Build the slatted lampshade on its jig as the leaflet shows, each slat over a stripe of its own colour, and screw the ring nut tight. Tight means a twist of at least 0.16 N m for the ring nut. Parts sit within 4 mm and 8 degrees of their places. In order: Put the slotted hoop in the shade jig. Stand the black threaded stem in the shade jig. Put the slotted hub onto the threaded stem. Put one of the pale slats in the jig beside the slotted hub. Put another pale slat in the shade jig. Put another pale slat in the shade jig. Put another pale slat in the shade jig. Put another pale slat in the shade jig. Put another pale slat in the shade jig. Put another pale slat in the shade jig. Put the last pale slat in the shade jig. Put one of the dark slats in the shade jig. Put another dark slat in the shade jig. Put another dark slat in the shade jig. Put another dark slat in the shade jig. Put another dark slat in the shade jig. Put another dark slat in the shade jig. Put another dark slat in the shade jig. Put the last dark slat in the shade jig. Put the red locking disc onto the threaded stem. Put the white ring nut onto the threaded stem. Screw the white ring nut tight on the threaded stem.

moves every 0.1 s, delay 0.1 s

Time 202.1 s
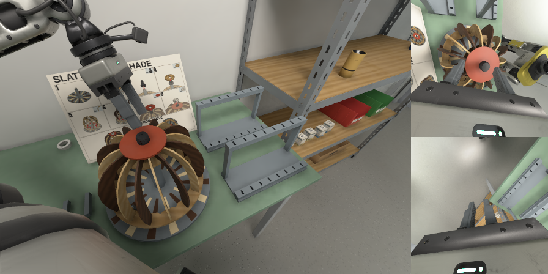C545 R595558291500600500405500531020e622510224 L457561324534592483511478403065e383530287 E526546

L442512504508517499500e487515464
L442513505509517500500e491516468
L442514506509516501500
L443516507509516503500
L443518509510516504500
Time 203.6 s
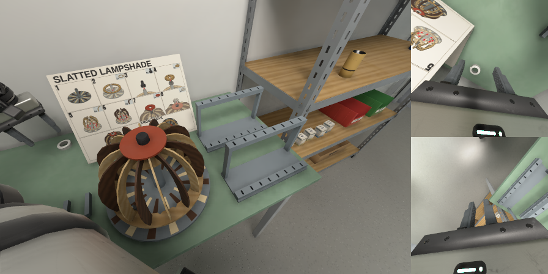C545 R595558291500600500405500531020e622510224 L371597345500599514425509435065e378537267 E526546

L477541535507516513500
L485535529505512510500e507498530
L492526521503508506500e507497525
L496516513502504503500e505495518
L499508506e503496510
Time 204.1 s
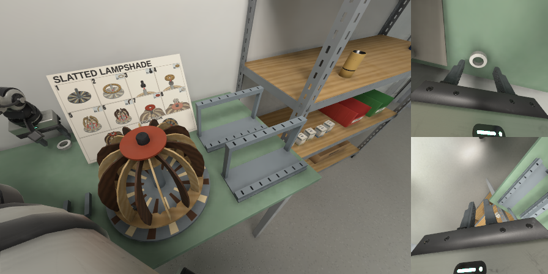C545 R595558291500600500405500531020e622510224 L362615358488596524411500454065e381534280 E526546

L500503503501500501500e501498504
hold
hold
hold
hold
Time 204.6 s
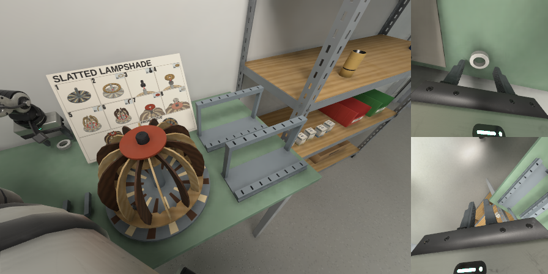C545 R595558291500600500405500531020e622510224 L362616359487596525411500454065e381533281 E526546

L501504500
L501508500
L501510500
L501509500
L500507500
L500505500e501496506
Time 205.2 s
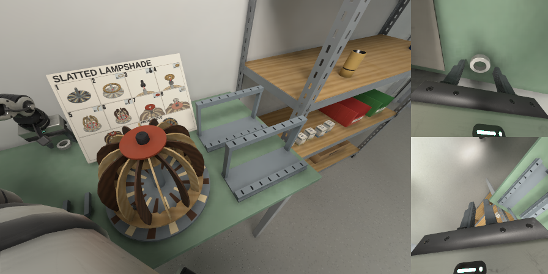C545 R595558291500600500405500531020e622510224 L362620359487596525411500454065e382533284 E526546

L500504500500500499500
L500503500500500499473
hold
hold
hold
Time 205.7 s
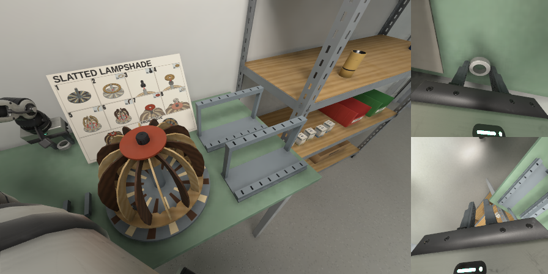C545 R595558291500600500405500531020e622510224 L362622359488596525411501454045e382532285 E526546

hold
L500498500
L501494498500499500490
L502484494500496499500
L503475488500492497500
L507468480500483494500
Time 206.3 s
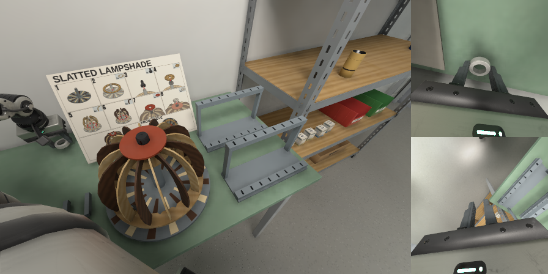C545 R595558291500600500405500531020e622510224 L363616357488596524414502449045e380532279 E526546

L511466475500474492500
L516467474500469491500
L520470475499466490500
L523473476499465490500
L526475478498465490500e498499480
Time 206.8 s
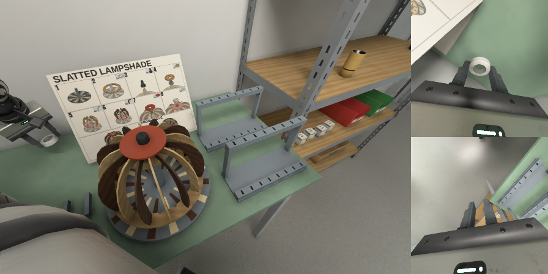C545 R595558291500600500405500531020e622510224 L372599344492598519455513412045e377531263 E526546

L529476480498465490500e499501485
L530477482498465490500e499501488
L531477483497465491500e500501492
L533478484496465492500e500502496
L534478486497466492500
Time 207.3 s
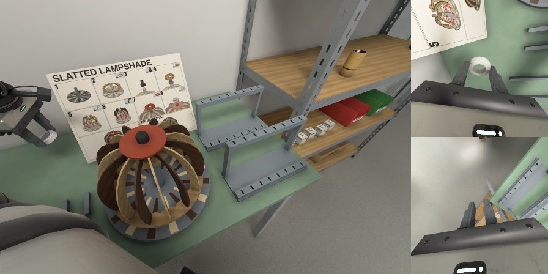C545 R595558291500600500405500531020e622510224 L388586334498599512520512403045e377531257 E526546

L534480486496467493500
L534480487496467493500
L535481489495466494500e500502508
L536481489495467494500
L536481490495467495500
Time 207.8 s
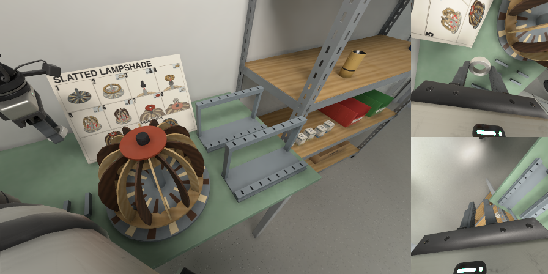C545 R595558291500600500405500531020e622510224 L406575328504600505573501432045e377531259 E526546

L536482490494467496500
L536483491494468496500
L536484491494468496500
L536485492493468496500
L537486493492469497500e504499525
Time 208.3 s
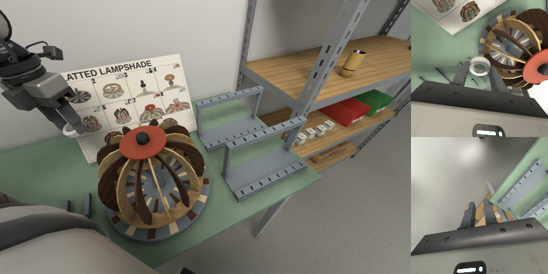C545 R595558291500600500405500531020e622510224 L425566323510599499598490485045e378529268 E526546

L537487493492469498500e506500528
L538488493492469498500e507499528
L538489493492469498500
L538491494491469499500
L539493494490469499500
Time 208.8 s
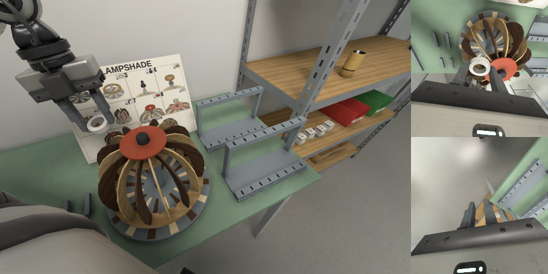C545 R595558291500600500405500531020e622510224 L445560319516598491590489541045e382528283 E526546

L539497495490470499500
L537501495490471500500
L531507496491477501500
L523511497494483500500
L512511498497490500500
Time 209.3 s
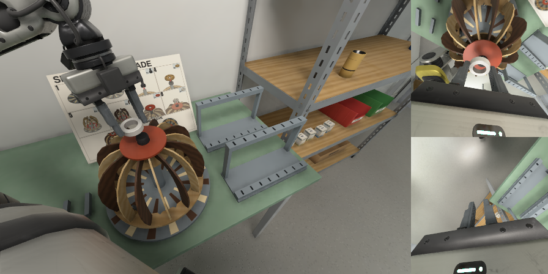C545 R595558291500600500405500531020e622510224 L463562317521596484563499578045e388527296 E526546

L504507499
hold
L500501501
hold
hold
L500500500499500500500
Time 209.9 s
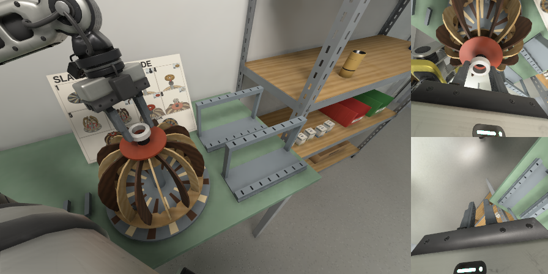C545 R595558291500600500405500531020e622510224 L464564317522596484560500580045e388528296 E526546

L500502500
L501504501
L501505501
L500505500
L500506499
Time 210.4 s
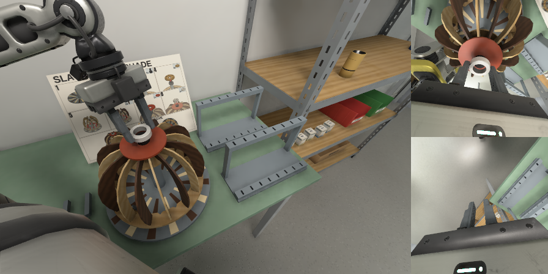C545 R595558291500600500405500531020e622510224 L464565317522596483560500580045e388528297 E526546

L500506500
L500506500
L500505500
hold
L500500500
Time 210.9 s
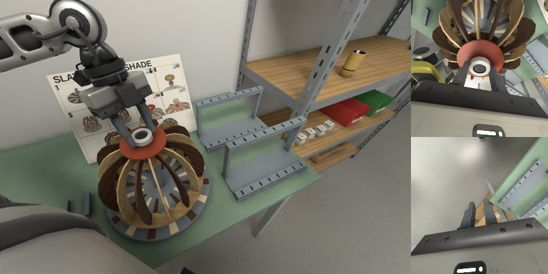C545 R595558291500600500405500531020e622510224 L464568317522596483560500580045e388528296 E526546

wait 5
L500500500500500500510
hold
hold
hold
L500500500501497502500
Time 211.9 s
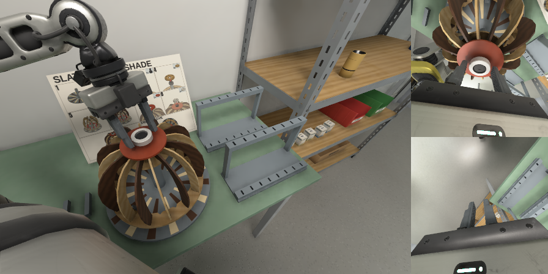C545 R595558291500600500405500531020e622510224 L464568317522596483560500580055e388528296 E526546

L500501501504490507500
L500501501507484512500
L500501501508482514500
L499501500507483512500
L499501500505487509500
